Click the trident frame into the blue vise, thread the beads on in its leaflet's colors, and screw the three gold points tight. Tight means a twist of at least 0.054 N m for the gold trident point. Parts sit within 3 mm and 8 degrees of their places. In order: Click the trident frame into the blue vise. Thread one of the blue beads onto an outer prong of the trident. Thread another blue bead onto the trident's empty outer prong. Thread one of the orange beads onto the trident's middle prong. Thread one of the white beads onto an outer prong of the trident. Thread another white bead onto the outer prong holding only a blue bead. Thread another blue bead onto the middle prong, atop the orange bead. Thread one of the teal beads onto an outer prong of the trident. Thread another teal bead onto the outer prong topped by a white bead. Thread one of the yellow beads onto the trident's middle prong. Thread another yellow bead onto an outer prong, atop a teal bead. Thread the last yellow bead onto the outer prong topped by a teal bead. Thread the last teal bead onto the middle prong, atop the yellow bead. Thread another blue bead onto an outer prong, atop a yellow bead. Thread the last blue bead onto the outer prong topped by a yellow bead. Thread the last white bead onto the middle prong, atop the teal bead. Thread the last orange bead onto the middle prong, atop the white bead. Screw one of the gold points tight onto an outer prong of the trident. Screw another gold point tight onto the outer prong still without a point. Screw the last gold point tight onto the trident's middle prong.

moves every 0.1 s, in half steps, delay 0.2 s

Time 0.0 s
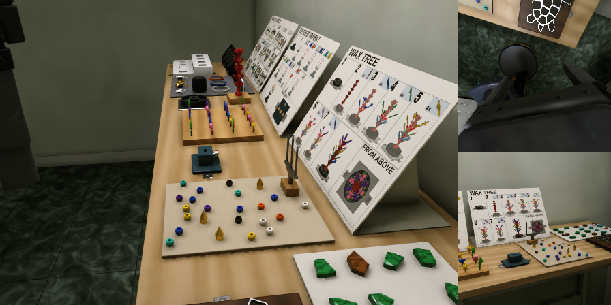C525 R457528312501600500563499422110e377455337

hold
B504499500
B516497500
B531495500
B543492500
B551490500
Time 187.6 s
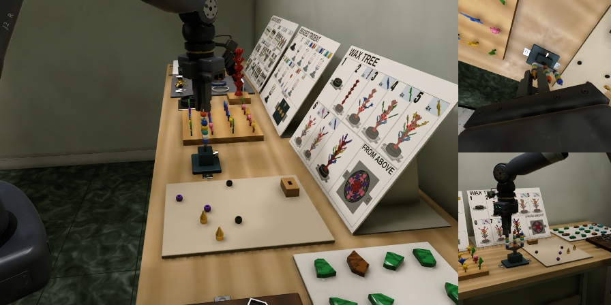C525 R485571463501600500574499433013e434474406

hold
hold
hold
hold
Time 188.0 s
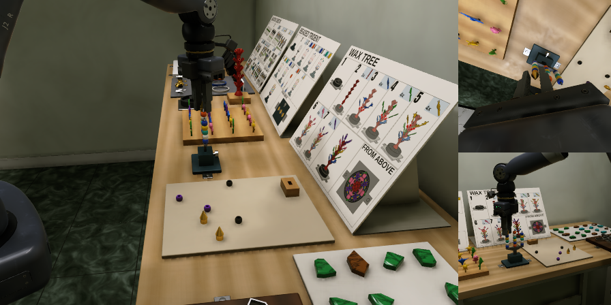C525 R484571463501600500574499433021e434474406

R500486496500500500503
R500472494500498500500
R499456484500492500500
R501452472500486500500
R502474454500476500500
R502504438500468502500
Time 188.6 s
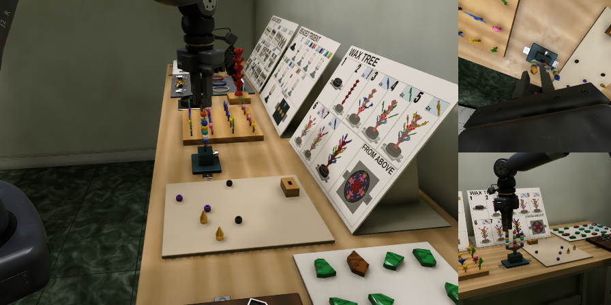C525 R485565462501600500576499435024e433472404

R501520434500464502500
R501524432500462500500
R501526432500462500500
R501524434500464500500
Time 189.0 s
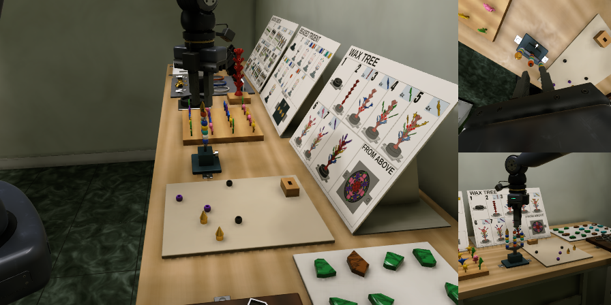C525 R485564450500600501588500453024e431468397

R501524434500464500500
R501524434500464500500
R504526436500464500500
R504526436500464500500
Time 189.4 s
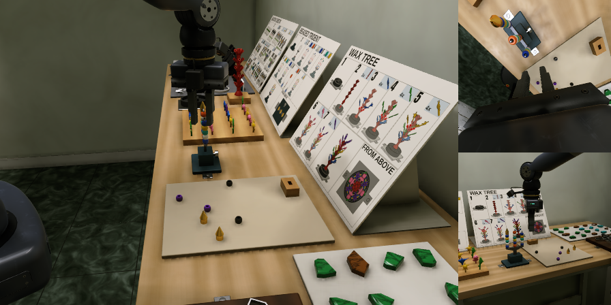C525 R486570436501600501598500480024e431465391

R501524434500462498500
R502524436500462498500
R502524436498464500500
R502526436498464500500
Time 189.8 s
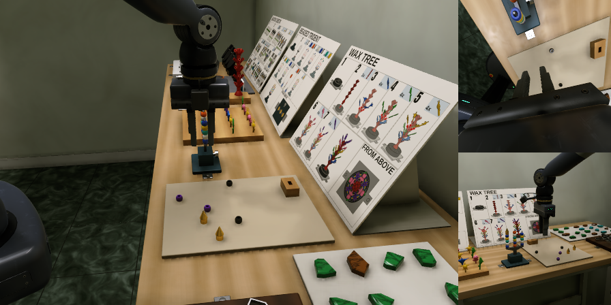C525 R487576422501600501600499508024e432464386

R502526436500464500500
R501526434500464500500
R501524434500464500500
R502524438500464500500
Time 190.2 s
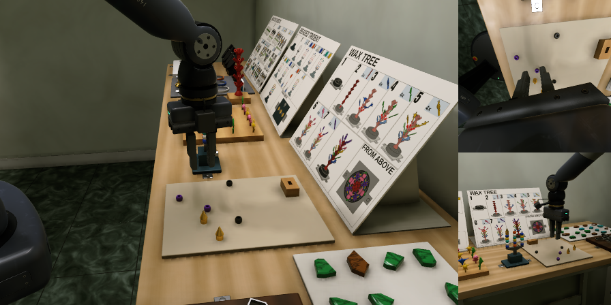C525 R487582408501600501594499535024e434464381

R502528448500470500500
R500532460500478500500
R501530478498486498500
R500526492
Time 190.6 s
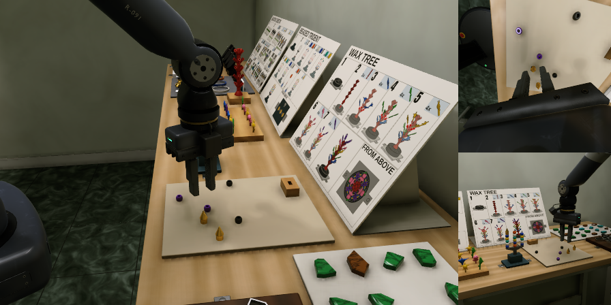C525 R488588395500600501582499558024e437464377

R498514498500500500500
R500504498
hold
hold
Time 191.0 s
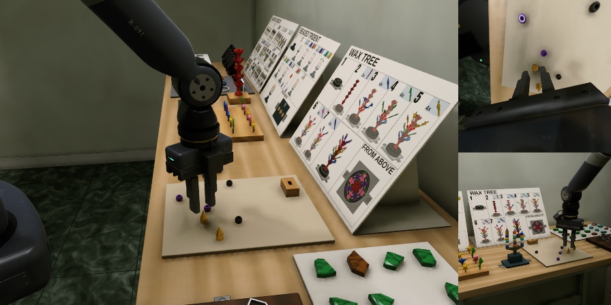C525 R488594392501600500578499563024e441466377

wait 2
R498498500
R498498502
hold
R500500500
hold
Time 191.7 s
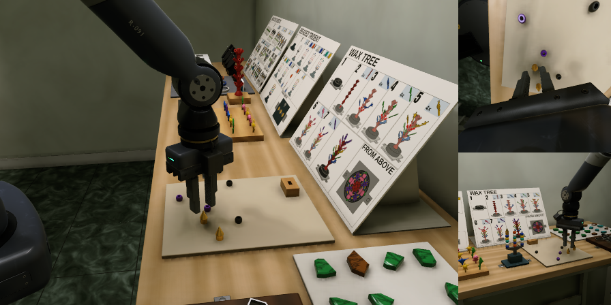C525 R488594392501600501578499562024e441466377

hold
R500506498
R500516498
R498526498
R498530498
